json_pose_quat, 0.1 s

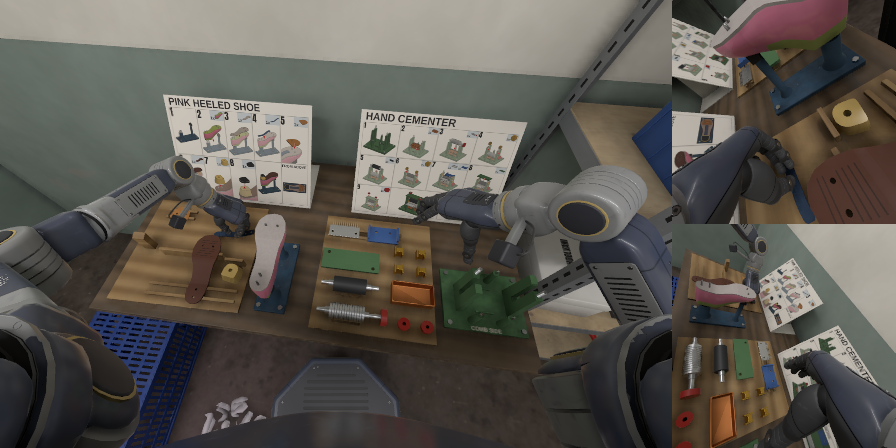R 362 -203 251, 0 0 -100, 76 64 0, 96, tips 15 -12 123, 21 106 124, 4 106 125, -13 107 122, -28 104 102. L 509 299 28, 0 22 -97, -3 97 22, 7, tips 15 -36 124, 23 -57 126, 6 -57 125, -10 -40 66, -21 -40 60. Base. Head 0 57. Camera 103 0 697, 54 0 -84, 0 -100 0
{"right": {"position": [0.362, -0.203, 0.251], "rotation": [0.000, -0.422, -0.907, 0.002], "gripper": 0.096, "thumb": [0.015, -0.012, 0.123], "index": [0.021, 0.106, 0.124], "middle": [0.004, 0.106, 0.125], "ring": [-0.013, 0.107, 0.122], "little": [-0.028, 0.104, 0.102]}, "left": {"position": [0.509, 0.299, 0.028], "rotation": [0.000, -0.014, 0.994, 0.113], "gripper": 0.007, "thumb": [0.015, -0.036, 0.124], "index": [0.023, -0.057, 0.126], "middle": [0.006, -0.057, 0.125], "ring": [-0.010, -0.040, 0.066], "little": [-0.021, -0.040, 0.060]}, "base": [0.000, 0.000, 0.000], "head": [0.001, 0.994]}

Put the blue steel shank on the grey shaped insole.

{"left": {"position": [0.510, 0.299, 0.027], "rotation": [0.000, -0.015, 0.993, 0.114], "gripper": 0.006, "index": [0.024, -0.058, 0.125], "ring": [-0.010, -0.040, 0.067]}}
